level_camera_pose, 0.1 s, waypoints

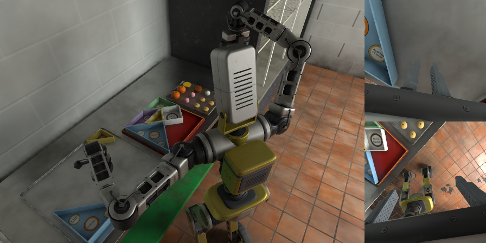R 225 598 1032, 0 100 0, 91 0 41, 110. L -348 948 598, 0 100 1, 7 -1 100, 22. Base. Camera 1031, -1 70 71, 100 1 0
R556650508500600500591500541110 L413737400500600501507499600022 B500500500

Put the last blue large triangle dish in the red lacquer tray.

L406738388500600500494500600022
